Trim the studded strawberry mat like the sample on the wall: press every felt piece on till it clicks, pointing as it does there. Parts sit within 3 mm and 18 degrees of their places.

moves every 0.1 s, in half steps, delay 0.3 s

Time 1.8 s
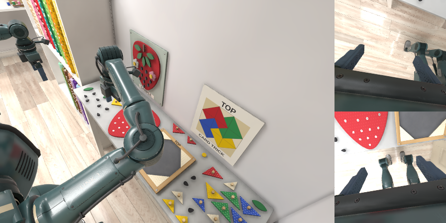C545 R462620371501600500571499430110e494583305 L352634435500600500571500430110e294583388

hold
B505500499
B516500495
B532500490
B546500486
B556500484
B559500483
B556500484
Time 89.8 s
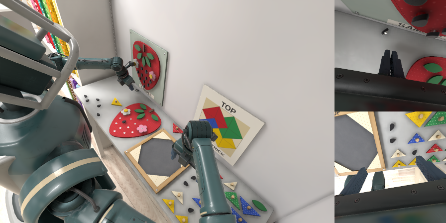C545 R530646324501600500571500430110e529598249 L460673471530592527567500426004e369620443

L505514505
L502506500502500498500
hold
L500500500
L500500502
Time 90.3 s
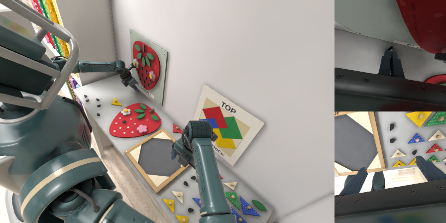C545 R530646324501600500571500430110e529598249 L464679479535589531566500425004e373624442

L499508506
L499516510
L499518506
L500512502
L500506500
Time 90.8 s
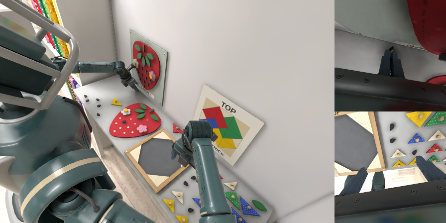C545 R530646324501600500571500430110e529598249 L464680480536588531566500425004e372624442

L500508500
L500508498
L501508494
L501508490
L502506486
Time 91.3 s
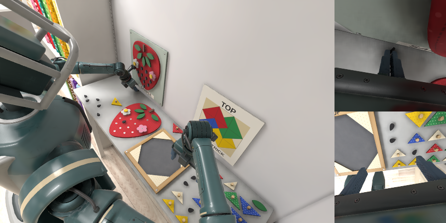C545 R530646324501600500571500430110e529598249 L464682480536588531566500425004e373625442

L502508484
L502508484
L502508482
L502506484
L501490490
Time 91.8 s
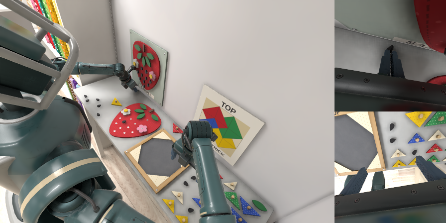C545 R530646324501600500571500430110e529598249 L464682477536588532566500425004e372625442

L501468494498500500540
L501446490500500500540
L502438484500500500540
L503458488500500500540
L500484496500500500540
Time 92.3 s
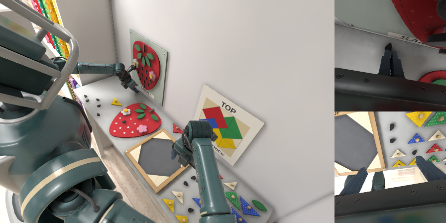C545 R530646324501600500571500430110e529598249 L464679474535588531566500425004e372625442

L500500500500500500540
L500500500500500500540
L500500500500500500533
L500500500
hold
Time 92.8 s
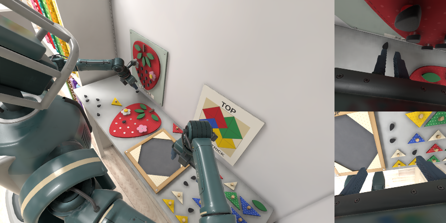C545 R530646324501600500571500430110e529598249 L465672472535588531566500425022e371622443

hold
hold
L499496506503510496478
L495494513509520489500
L492500519512528482500
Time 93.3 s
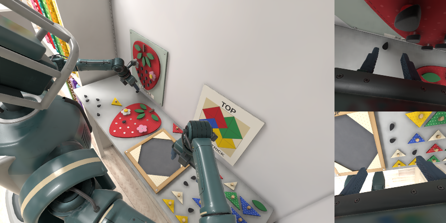C545 R530646324501600500571500430110e529598249 L465671472535588531566500425050e371622443

L492510519512530480500
L500528518510522487500
L510540513505512491500e500506498
L517540510
L515526510
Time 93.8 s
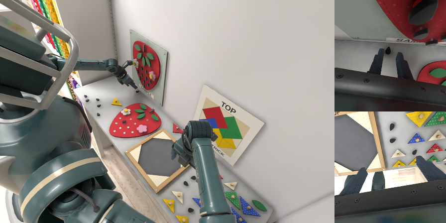C545 R530646324501600500571500430110e529598249 L463672476552580529550500413028e363621441

L513520507
L509514505
hold
hold
L500500500
